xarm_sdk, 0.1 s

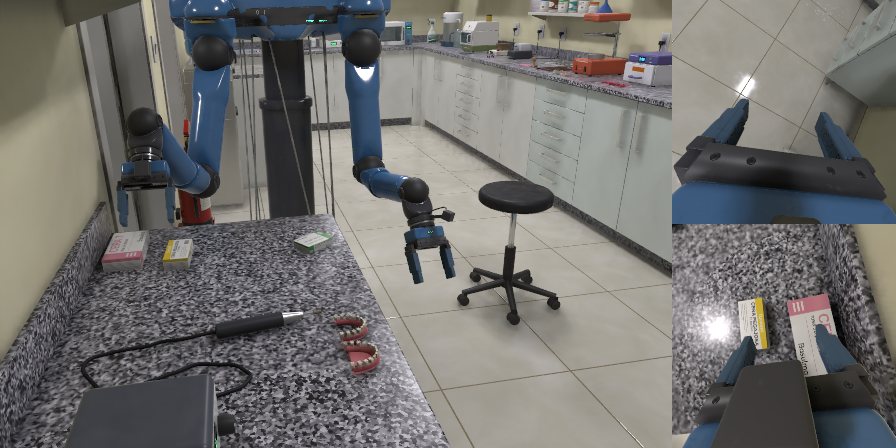R 594 -375 961, 63 -1 -78, -2 -100 0, 86. L 577 284 734, 57 8 -82, 33 -93 14, 94. Camera 1763 -172 1385, -91 16 -37, 18 98 -3
right.set_servo_cartesian([593.7, -375.4, 960.7, 179.9, -38.8, -1.0])
right.set_gripper_position(781)
left.set_servo_cartesian([576.8, 283.6, 734.3, 170.3, -33.8, 25.2])
left.set_gripper_position(850)

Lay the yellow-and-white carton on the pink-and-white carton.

right.set_servo_cartesian([605.4, -336.5, 962.8, 179.9, -35.8, -2.0])
left.set_servo_cartesian([577.0, 283.6, 734.2, 170.2, -33.8, 25.2])
